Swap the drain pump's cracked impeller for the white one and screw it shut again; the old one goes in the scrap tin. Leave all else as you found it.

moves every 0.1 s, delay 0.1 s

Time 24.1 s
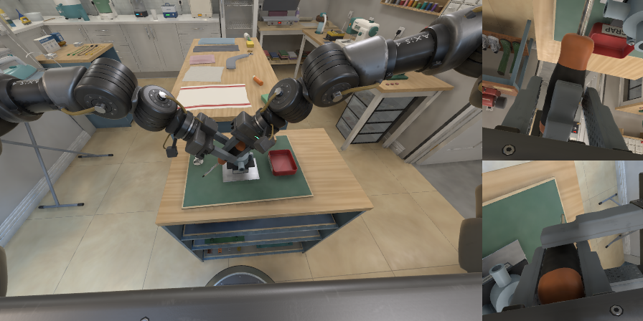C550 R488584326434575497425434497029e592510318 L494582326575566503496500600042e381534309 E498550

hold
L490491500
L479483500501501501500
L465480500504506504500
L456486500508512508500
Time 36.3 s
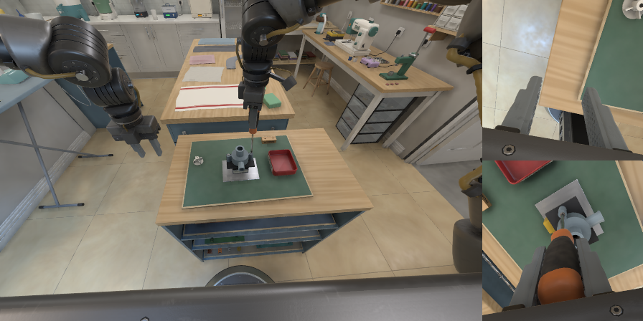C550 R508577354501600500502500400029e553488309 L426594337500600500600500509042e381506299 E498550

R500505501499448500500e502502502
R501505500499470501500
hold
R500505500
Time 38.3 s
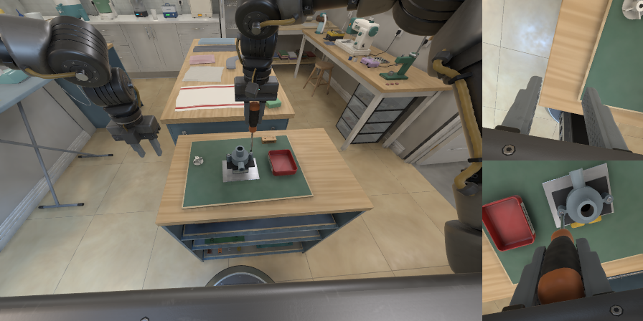C550 R508575354500600500401500517029e557496315 L426594337500600500600500509042e381506299 E498550

R501500500500564500500e500500500
R500500500500564500500e500500500
R501500500500565500500e500500500
R500499500500564500500e500500500
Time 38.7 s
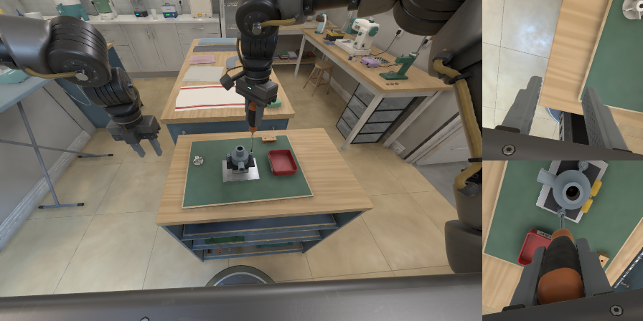C550 R508576354500600500449500586029e557495315 L426594337500600500600500509042e381506299 E498550

R501499500500563500500e500500500
R501500500500563500500e500500500
R501500500500564500500e500499500
R500500500500565500500e500499500
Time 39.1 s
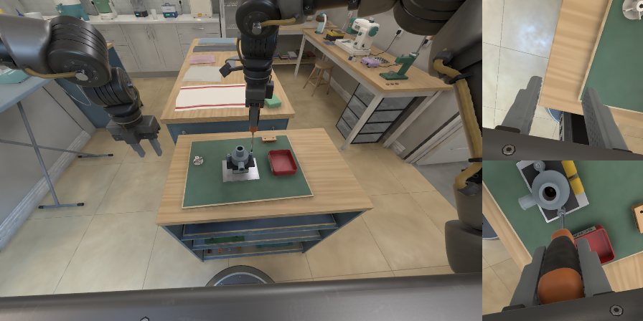C550 R508576354500600501532499595029e557495315 L426594337500600500600500509042e381506299 E498550

R500500499500565500500e501501501
R500500499500560500500
R501503500500539500500
R501507500500513500500
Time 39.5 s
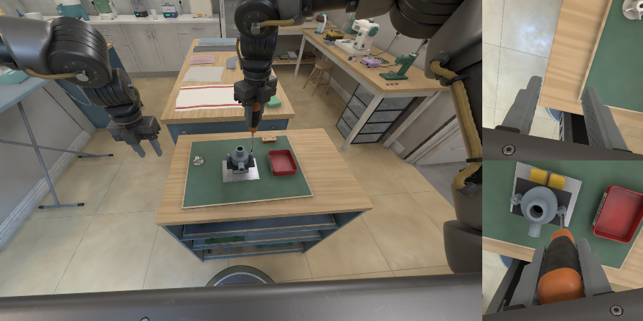C550 R508576354500600500588499547029e558497316 L426595337500600500600500509042e381506299 E498550

R500506500500480500500
R500503500500454500500
R500503500500439500500
R500503500500435500500
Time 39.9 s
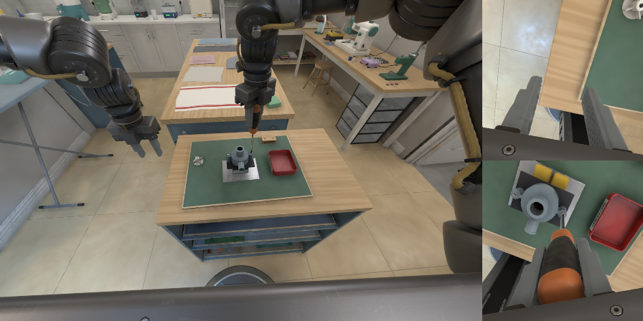C550 R508577354500600500558500581029e557496316 L426595337500600500600500509042e381506299 E498550

R500503501500435500500e495489491
R500503501500435500500
R499503500500435500500
R499503500501435500500
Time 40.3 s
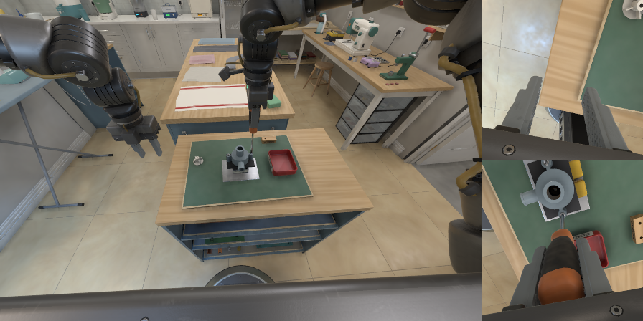C550 R508577354499600500476500597029e556492312 L426594337500600500600500509042e381506299 E498550

R499503500501435500500
R499503500500435500500
R499503500500434500500e497497498
R499503500501434500500e501501501
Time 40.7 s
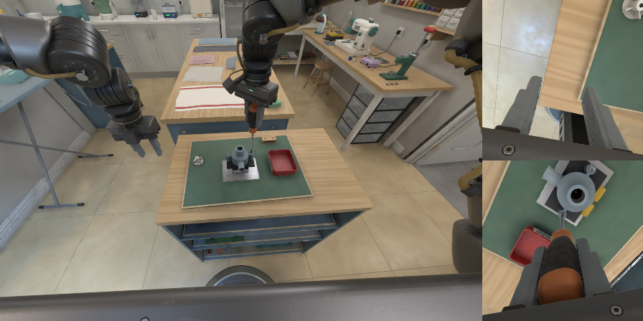C550 R508577354500600499410500544029e553489309 L426594337500600500600500509042e381506299 E498550

R500503500500435501500
R500503500500435501500e502501500
R500503500500436501500e503502502
R500503500500435501500e502502502
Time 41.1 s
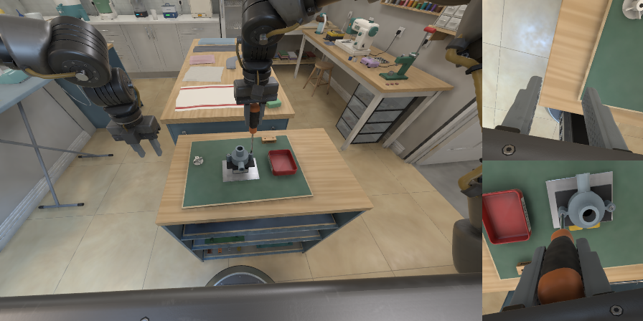C550 R508577354500600500408500461029e553488309 L426594337500600500600500509042e381506299 E498550

R500503500500434501500e501500501
R500503500500434501500e501501501
R500503500500435501500e502502503
R500503500499436501500e502502502
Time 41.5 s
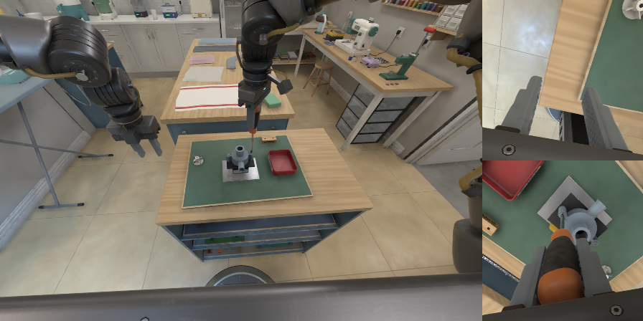C550 R508577354501600500471500404029e553488309 L426594337500600500600500509042e381506299 E498550

R500503500499436500500e502502502
R500503500500439500500
R500503500500459500500
R500503500499481501500
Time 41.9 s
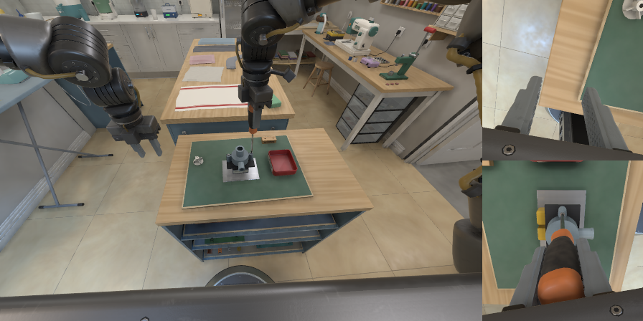C550 R508577354501600500544500410029e553488308 L426594337500600500600500509042e381506299 E498550

R500503500499495500500
hold
hold
R500499500
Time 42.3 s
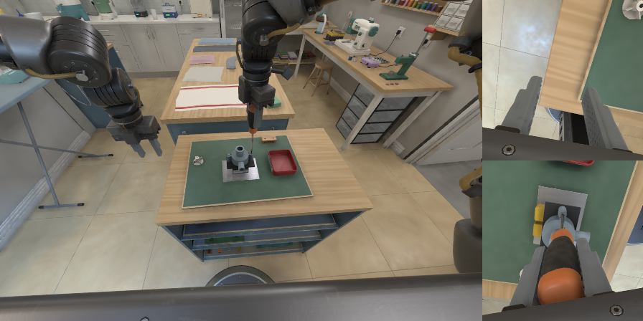C550 R508577354501600500548500412029e552487308 L426594337500600500600500509042e381506299 E498550

R500496500500503500500
R500495500500523500500
R500496499500546500500
R500499499500561500500
R500500500500563500500
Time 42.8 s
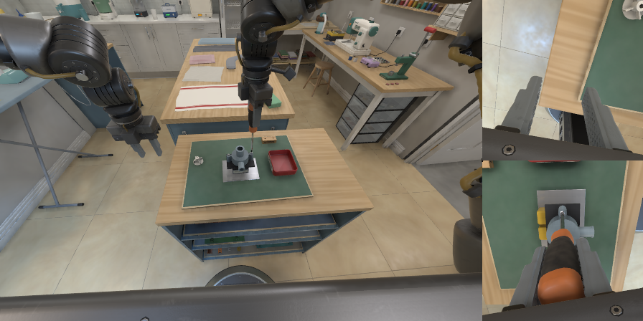C550 R508575353501600500509500400029e554490310 L426594337500600500600500509042e381506299 E498550

R500500500500563500500
R499500500500564500500
R499500500500563500500
R499500500500563500500e503507505
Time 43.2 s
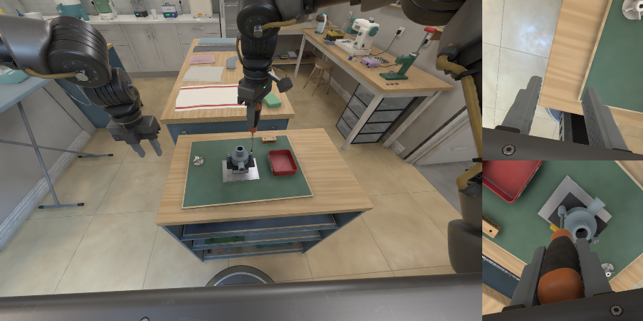C550 R508575354500600499430499428029e556495314 L426594337500600500600500509042e381506299 E498550

R500500499500563500500e502502502
R500499500500564500500e501500500
R500499500500565500500e500499499
R500500500500564500500e500500500
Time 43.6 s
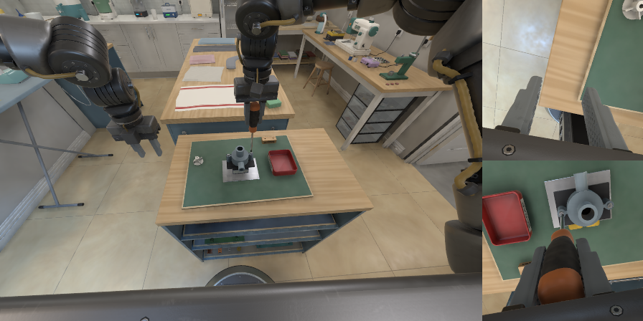C550 R508575354499600499400499506029e557495315 L426594337500600500600500509042e381506299 E498550

R500500500500564499500e500500500
R501500501500564499500e500499499
R500499501500564500500e500501500
R500499500500564500500e501500500
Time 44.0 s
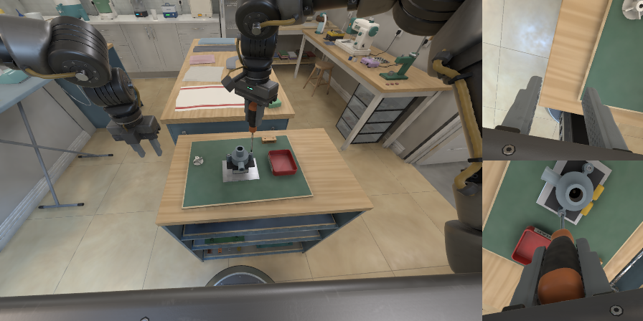C550 R508576354500600500440500580029e557495314 L426594337500600500600500509042e381506299 E498550

R501499500500563500500e501499500
R501500500500563500500e501500500
R501500500500563500500e500500500
R500500499500564500500e500499499
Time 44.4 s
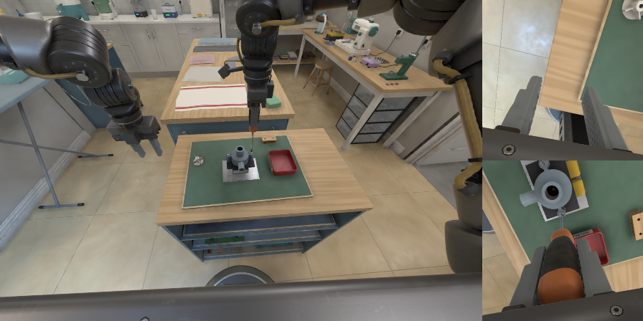C550 R508575354500600500521500598029e557496315 L426595337500600500600500509042e381506299 E498550

R500499499500564500500e500500500
R500500499500560500500
R501504500500540500500
R501508500500514500500
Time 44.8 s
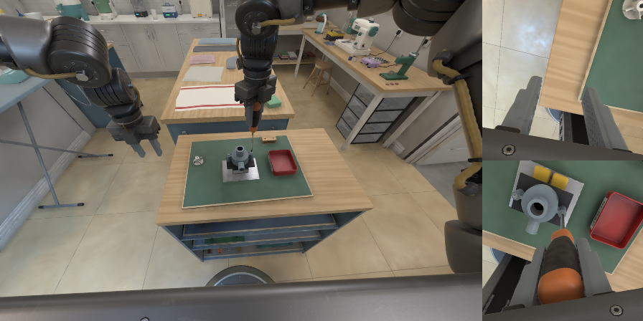C550 R508575354500600501586500551029e558497316 L426594337500600500600500509042e381506299 E498550

R501506500500480500500
R500503500500454500500
R500503500500439500500
R499503500500435500500
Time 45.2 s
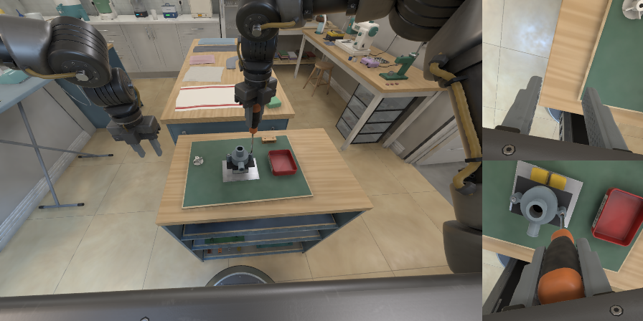C550 R508577354500600501567500575029e558496315 L426594337500600500600500509042e381506299 E498550

R499503500500434500500e494488491
R499503500500434500500
R499503500500435500500
R499503500500435500500
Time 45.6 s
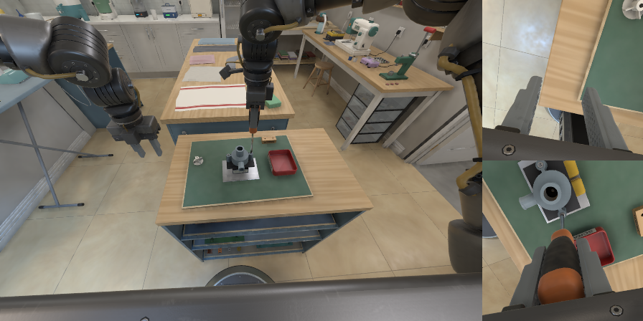C550 R508577354499600500486500599029e555491312 L426594337500600500600500509042e381506299 E498550

R499503500500435500500
R500503500500434500500
R500503500500435500500e498498498
R500503500500435500500e500501501
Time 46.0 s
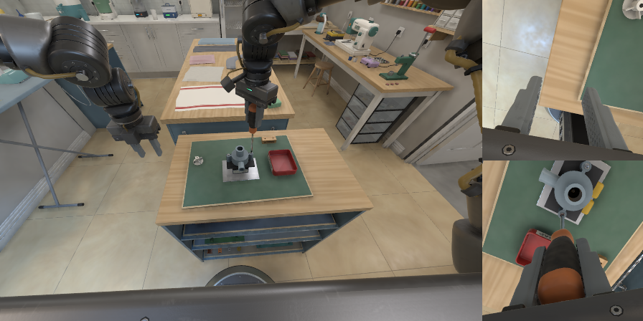C550 R508577354499600499415500553029e553488309 L426594337500600500600500509042e381506299 E498550

R500503500500435500500e500501501
R500503500500435501500e500500500
R500503500500435501500e502502502
R500503500500434501500e502502502
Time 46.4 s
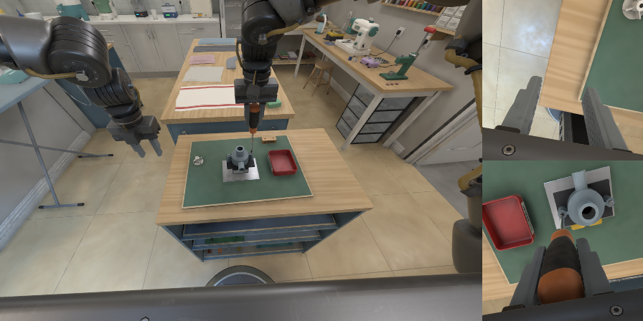C550 R508577354500600499404500471029e553488309 L426594337500600500600500509042e381506299 E498550

R500503500500435501500e501501501
R500503500500435501500e501500500
R500503500500435501500e501501501
R500503500500435501500e501501501
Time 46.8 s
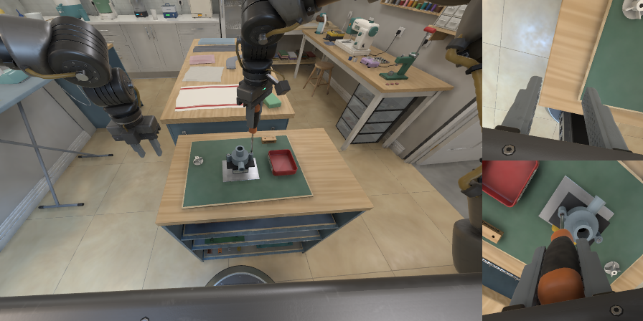C550 R508576354501600500460500408029e553488309 L426594337500600500600500509042e381506299 E498550

R500503500500435500500e502502502
R500503500500438500500
R500503501499458501500
R501503501499480501500
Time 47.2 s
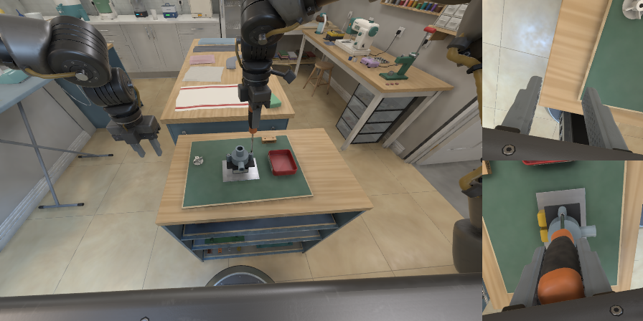C550 R508577354501600500540500408029e552487308 L426594337500600500600500509042e381506299 E498550

R500503500
hold
hold
R500499500
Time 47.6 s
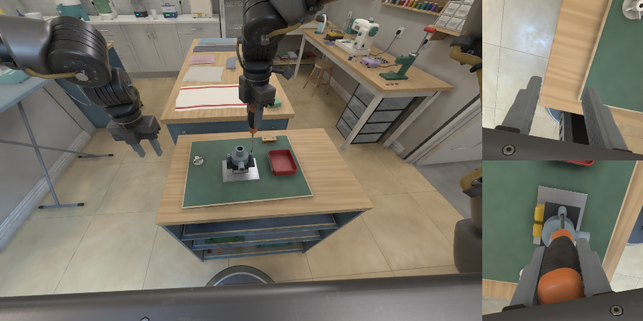C550 R508576354501600500548500412029e552487308 L426594337500600500600500509042e381506299 E498550

R500496500500504500500
R500495500500524500500
R500496499500546500500
R499499499500560500500
R499500500500563500500
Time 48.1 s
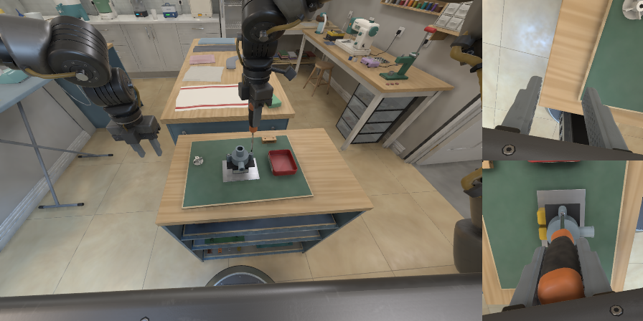C550 R508575353500600500510500400029e554489310 L426594337500600500600500509042e381506299 E498550

R499500500500563500500
R500500500500563500500
R500500499500564500500
R500500500500564500500e503507506
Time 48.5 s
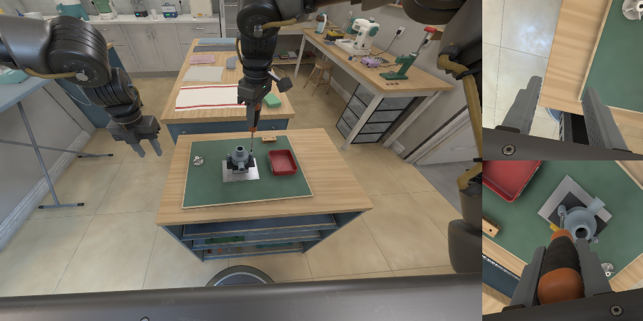C550 R508575353500600499431500428029e557494314 L426594337500600500600500509042e381506299 E498550

R500500500500564500500e500502502
R500499501500564500500e500500500
R499499500500564500500e500500500
R499499500500564500500e501500500
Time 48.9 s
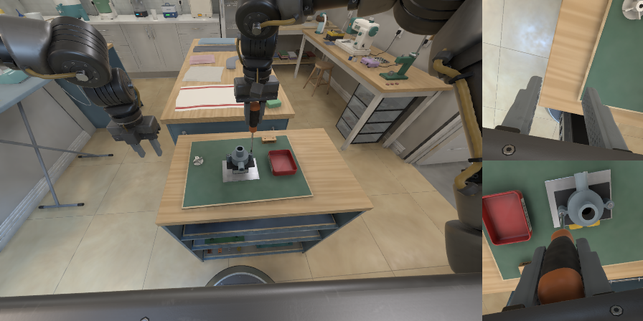C550 R508575354500600500400500506029e557495314 L426595337500600500600500509042e381506299 E498550

R500500500500564500500e500500500
R501500500500564500500e501500500
R501500500500563500500e501500500
R500499500500564500500e500499500
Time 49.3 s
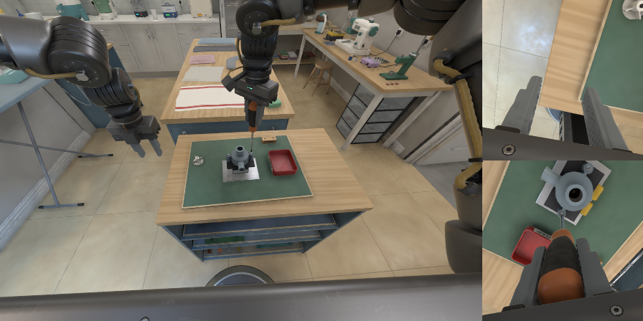C550 R508575354499600500440499580029e557495315 L426594337500600500600500509042e381506299 E498550

R500500500500564500500e500500500
R500500500500564500500e500501500
R501500500500564500500e500500499
R501499500500564500500e500500500
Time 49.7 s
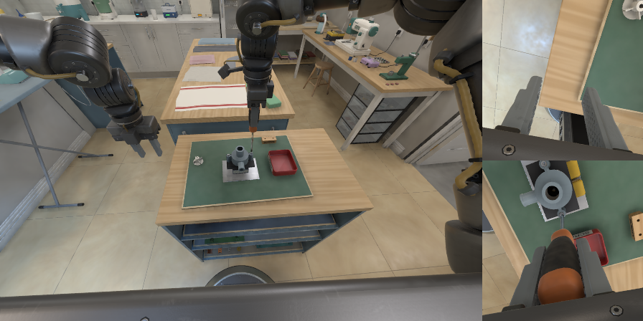C550 R508575354500600501522499598029e557495315 L426595337500600500600500509042e381506299 E498550

R501499499500564500500e500499500
R501500499500560500500
R501504500500540500500
R500507500500514500500
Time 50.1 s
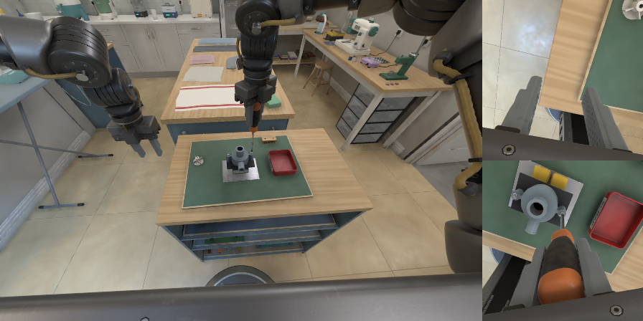C550 R508576354500600501586499551029e558497316 L426595337500600500600500509042e381506299 E498550

R500506500500480500500e500498498
R500503500500454500500e498492494
R500503500500439500500
R500503500500435500500
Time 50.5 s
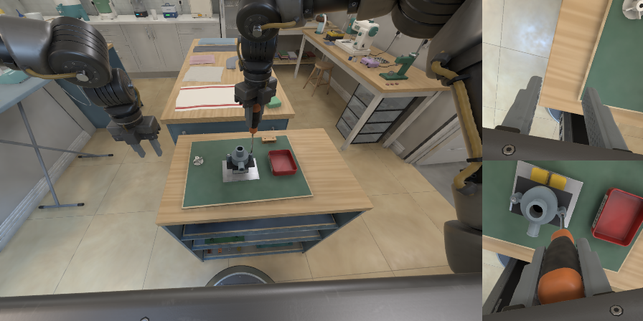C550 R508577354500600501566500575029e557495315 L426595337500600500600500509042e381506299 E498550

R500503501500435500500
R500503501500435500500
R499503500500435500500
R499503500501434499500e491489490
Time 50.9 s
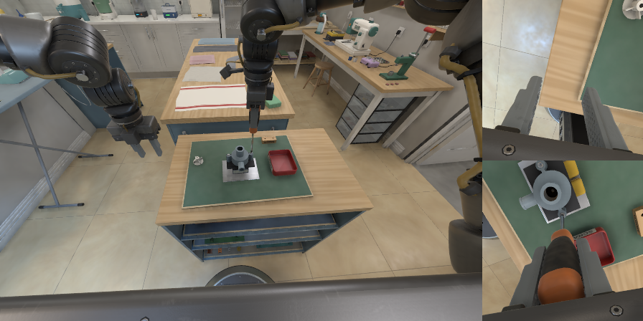C550 R508577354499600500486500599029e556491312 L426595337500600500600500509042e381506299 E498550

R499503500501435500500
R500503500500435500500e496496496
R500503500500435500500e498499499
R500503500500435500500e499501501
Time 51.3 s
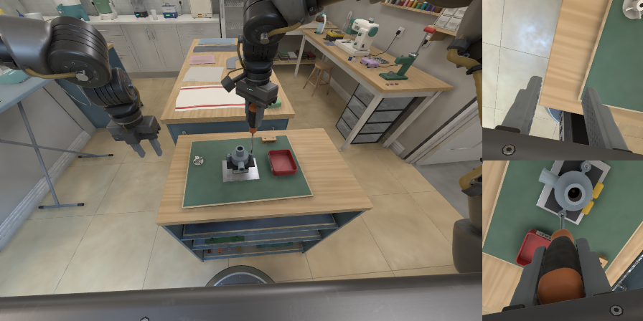C550 R508576354499600499416500554029e554489309 L426594337500600500600500509042e381506299 E498550

R500503500500435500500e500501501
R500503500500435500500
R500503500500434501500e500501501
R500503500500435501500e502503502
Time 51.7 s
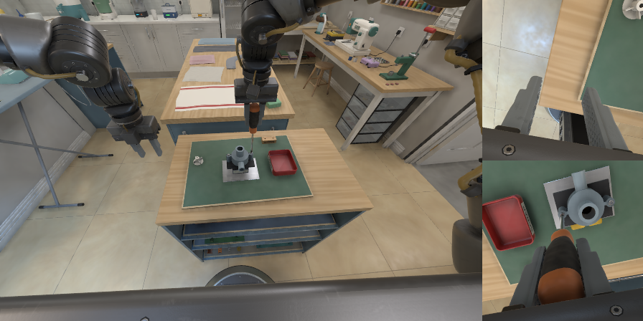C550 R508577354500600499404500471029e552488309 L426594337500600500600500509042e381506299 E498550

R500503500500435501500e502503503
R500503500500435501500e501500501
R500503500500434501500e501500501
R500503500500435501500e501500500
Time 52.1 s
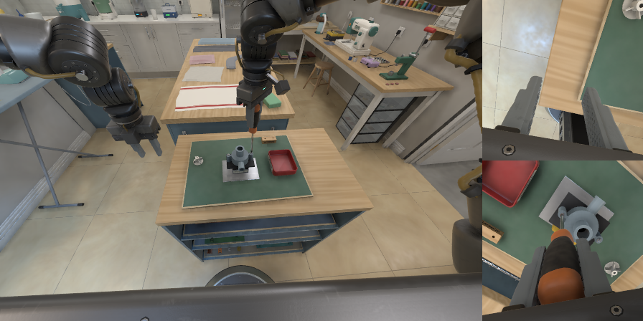C550 R508577354501600500460500408029e552488309 L426594337500600500600500509042e381506299 E498550

R500503500500434500500e502502502
R500503500499439500500
R501503501499459500500e502502502
R501503500499481501500
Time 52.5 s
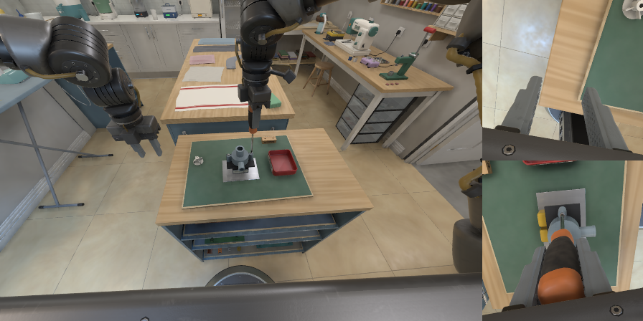C550 R508577354501600500540500408029e552488308 L426595337500600500600500509042e381506299 E498550

hold
R500503500
hold
R499501500
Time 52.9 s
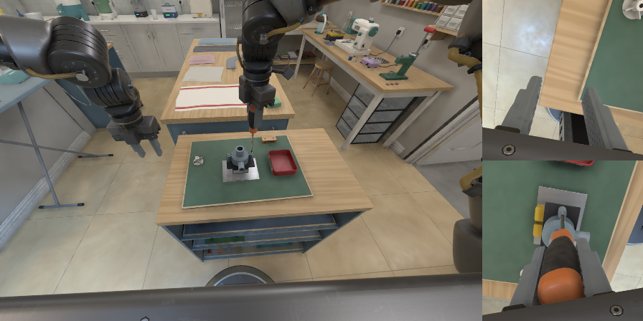C550 R508576354501600500547500412029e553488309 L426594337500600500600500509042e381506299 E498550

R500497500
R500495500500512500500
R500495500500535500500
R500498499500554500500
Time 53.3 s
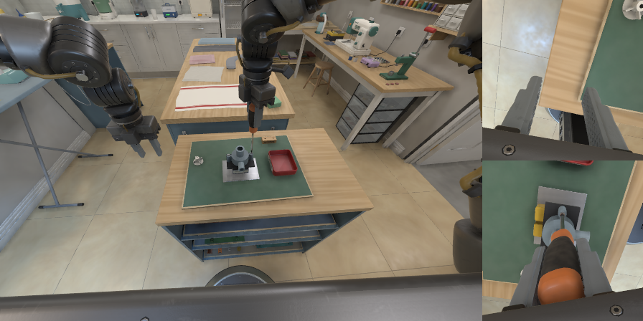C550 R508575354501600500538500408029e554488309 L426595337500600500600500509042e381506299 E498550

R499500499500563500500
R499500500500564500500
R500500500500564500500
R500500500500564500500
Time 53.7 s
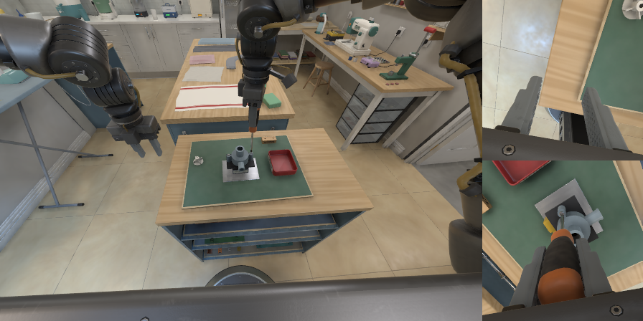C550 R508575353500600499457499410029e556494313 L426595337500600500600500509042e381506299 E498550

R499500500500564500500e502505504
R500500500500563500500e500502501
R500499500500563500500e501500500
R500499500500564500500e500499499
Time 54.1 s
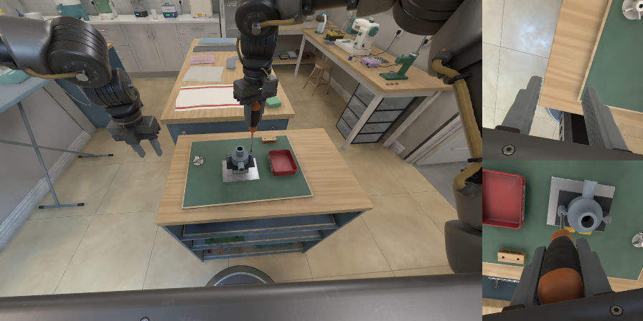C550 R508575354500600499404499474029e557495315 L426594337500600500600500509042e381506299 E498550

R499499500500565500500
R500500500500564500500e500500500
R500500500500564500500e500498499
R501500500500564500500e500499500
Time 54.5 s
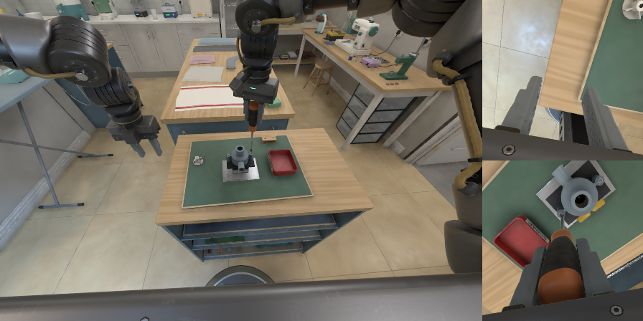C550 R508575354499600500417499556029e557495314 L426594337500600500600500509042e381506299 E498550

R500499500500564500500e500500500
R501500500500564500500e500499500
R501499500500564500500e500499500
R500499500500563500500e500499499
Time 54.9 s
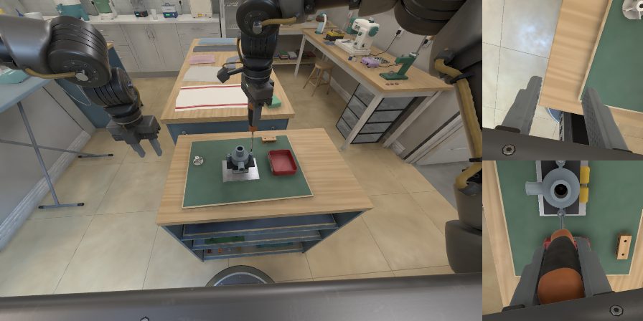C550 R508575354499600501489499599029e557495315 L426595337500600500600500509042e381506299 E498550

R500500500500564500500e500500499
R501500500500564500500e499500499
R501500499500564500500
R501501499500552500500
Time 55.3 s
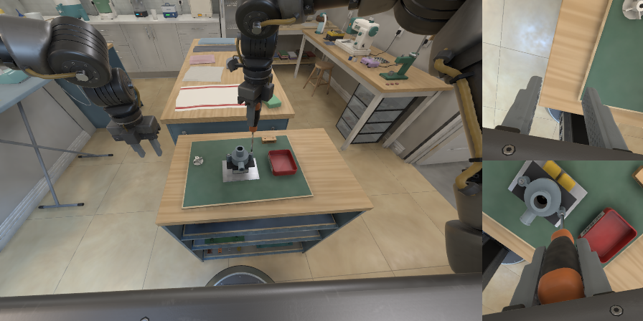C550 R508575354500600501568499573029e557496315 L426594337500600500600500509042e381506299 E498550

R501506500500529500500
R500507500500497500500
R500505500500467500500
R500503500500447500500
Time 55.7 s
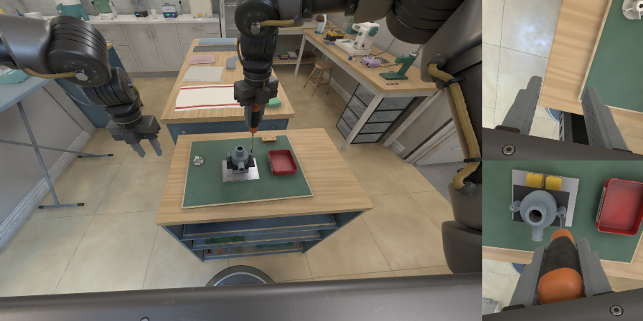C550 R508576354500600501585500553029e558497316 L426594337500600500600500509042e381506299 E498550

R500503501500439500500
R499503501500437500500e496489492
R499503500500437500500
R499503500500438500500
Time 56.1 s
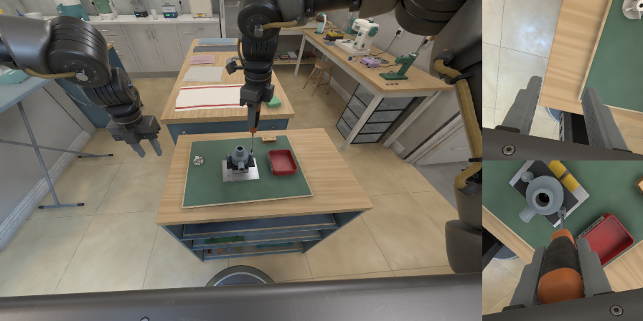C550 R508576354499600500522500597029e557493313 L426594337500600500600500509042e381506299 E498550

R499503500500438500500
R499503500500438500500e493488490
R500503500500438500500
R500503499501438500500e496493494
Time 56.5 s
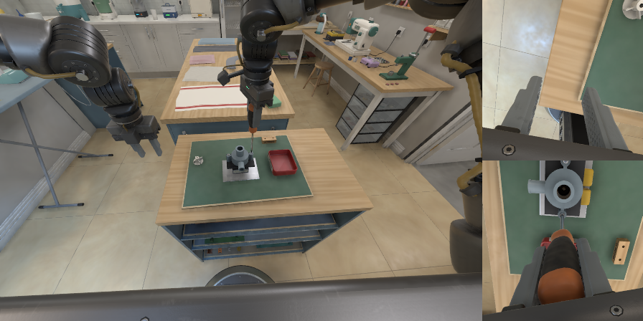C550 R508576354499600499444500583029e554489310 L426594337500600500600500509042e381506299 E498550

R500503499500437500500e499499499
R500503500500437500500
R500503500500438500500e499500500
R500503500500437501500e501502502
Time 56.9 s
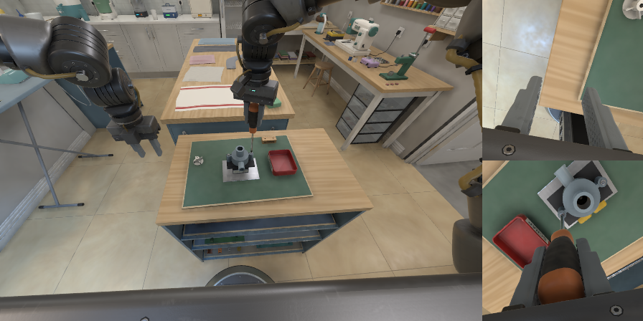C550 R508576354500600499401500515029e553488309 L426595337500600500600500509042e381506299 E498550

R500503500500437501500e502503503
R501503500500438501500e501501501
R501503500500438501500e501501501
R500503500500437500500e500501501
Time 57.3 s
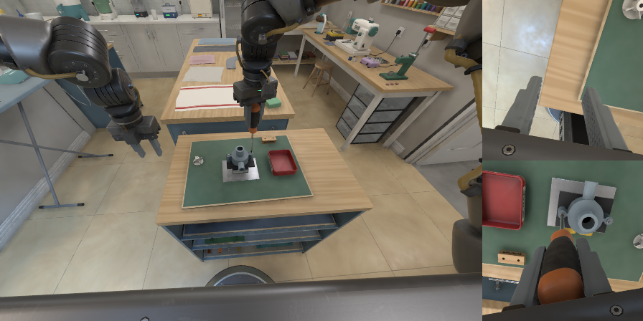C550 R508576354500600499422500437029e553488309 L426594337500600500600500509042e381506299 E498550

R500503500500438500500e500501501
R500503500500438500500e500501501
R501503500499438501500e501500500
R501503501499438501500e502501501
